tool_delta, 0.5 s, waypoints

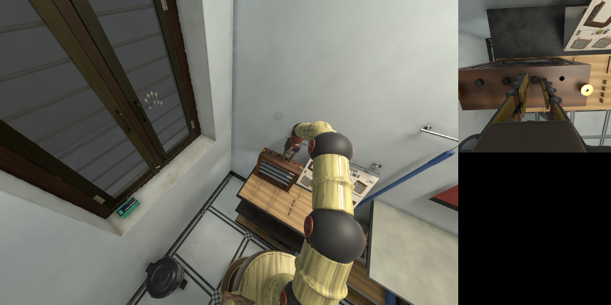R 402 851 645, 3 100 5, 83 0 -55, 26. Base. Camera 1157, 0 77 64, 100 0 0

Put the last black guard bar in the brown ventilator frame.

R468566446 B500500500
